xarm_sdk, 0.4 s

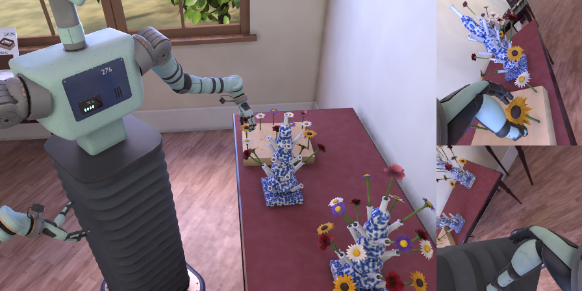R 121 -202 1001, -33 92 -22, 54 -1 -84, 81, tips 13 -10 103, 18 89 104, 3 90 105. L 49 650 857, 0 1 -100, -99 14 0, 51, tips 12 -5 104, 20 -69 105, 5 -69 105. Base. Camera 951 -374 1781, -59 54 -60, 71 70 -6
right.set_servo_cartesian([121.2, -201.7, 1000.9, -105.0, -29.7, 27.2])
right.set_gripper_position(850)
right.move_thumb(12.6, -10.4, 103.3)
right.move_index(17.8, 89.0, 104.3)
right.move_middle(3.4, 89.6, 105.3)
left.set_servo_cartesian([48.5, 649.8, 856.6, 179.9, 0.3, -97.8])
left.set_gripper_position(542)
left.move_thumb(12.2, -5.2, 104.4)
left.move_index(20.2, -69.3, 105.1)
left.move_middle(5.4, -69.0, 105.2)
base.move(0.0, 0.0, 0.0)

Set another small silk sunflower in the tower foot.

right.set_servo_cartesian([121.2, -202.0, 1000.8, -104.9, -29.7, 27.2])
right.move_thumb(12.6, -10.3, 103.3)
left.set_servo_cartesian([48.6, 649.5, 893.7, 180.0, 0.3, -97.8])
left.set_gripper_position(387)
left.move_thumb(13.3, -19.3, 103.6)
left.move_index(19.2, -61.1, 104.2)
left.move_middle(5.4, -62.6, 104.2)
base.move(0.1, -0.1, 0.0)
